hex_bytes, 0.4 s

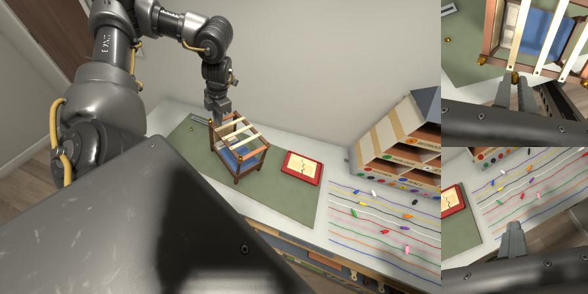R 538 437 -1, 37 82 44, 76 1 -65, 0. L -11 439 461, 0 100 1, 53 1 -85, 13. Base. Head 46 53. Camera 1533, 0 80 60, 100 0 0

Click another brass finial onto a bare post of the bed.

800800800800800800FF9B1BBA17DA800800800FFF800800800800800
